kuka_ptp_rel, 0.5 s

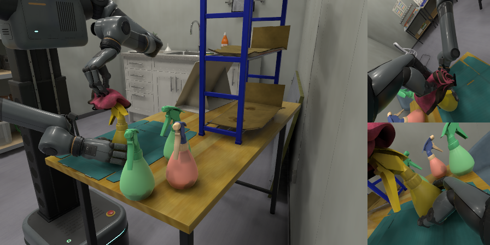R joints 13 38 -59 90 66 11 46, 509 -27 44, 11 93 -34, 99 -11 1, 77, tips 16 0 123, 28 91 124, 6 96 125, -17 92 121. L joints 38 38 -54 124 55 -67 -15, 440 -52 229, 17 0 -99, -1 100 0, 3, tips 23 -29 123, 24 -52 125, 6 -47 125, -12 -46 120. Torso joints 727. Base. Camera 1148 -534 413, -58 75 -34, 79 61 -1

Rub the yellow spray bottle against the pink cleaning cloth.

R: PTP_REL {A1 0.07, A2 0.02, A3 -0.09, A4 -0.04, A5 0.00, A6 0.07, A7 0.08}
R: GRIP(61.7)
R: SET_index({index_x 0.0, index_y -0.6, index_z -0.9})
R: SET_ring({ring_x 0.0, ring_y 1.1, ring_z 0.3})
L: GRIP(0.0)
